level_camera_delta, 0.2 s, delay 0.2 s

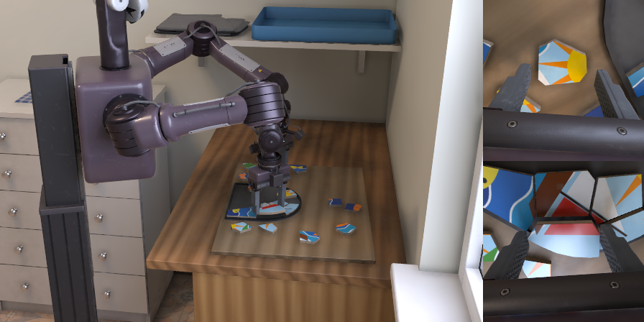R 75 835 1625, 0 100 0, 84 0 54, 75. L 108 839 1876, 0 100 0, -69 0 -72, 67. Base. Camera 883, 0 39 92, 100 0 0

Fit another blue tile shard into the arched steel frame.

R500511500500500500488 L501513500500499500500 B500500500
